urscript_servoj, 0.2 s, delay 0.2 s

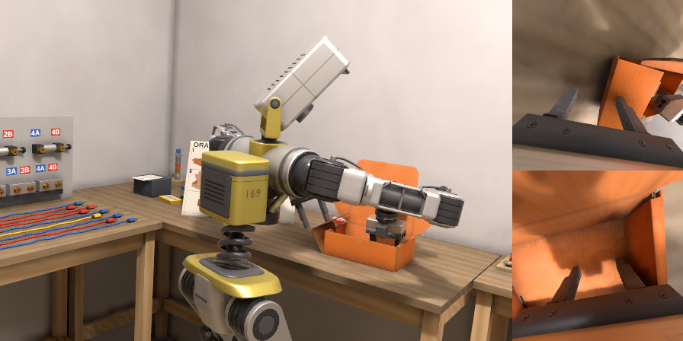R joints 77 36 -89 106 71 -81 52, 439 -106 16, 14 5 -99, 32 -95 0, 64. L joints 95 61 -104 131 -97 53 -89, 361 123 76, 18 -43 -89, 29 -84 46, 70. Torso joints 397. Base. Camera -888 -1147 538, 60 78 -17, 80 -60 7
servoj([1.3441, 0.6224, -1.5563, 1.8446, 1.2475, -1.4188, 0.9097]) # right
rq_move(107) # right
servoj([1.6524, 1.0572, -1.8207, 2.2878, -1.6864, 0.9335, -1.5559]) # left
rq_move(93) # left
set_torso([0.397])
set_base([0.000, 0.000, 0.0000])

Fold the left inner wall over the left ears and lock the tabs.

servoj([1.3220, 0.6141, -1.5748, 1.8280, 1.2258, -1.3982, 0.9090]) # right
rq_move(106) # right
servoj([1.6763, 0.8131, -1.7910, 2.2407, -1.8482, 0.9777, -1.2595]) # left
rq_move(102) # left
set_torso([0.400])
set_base([0.000, 0.000, 0.0001])
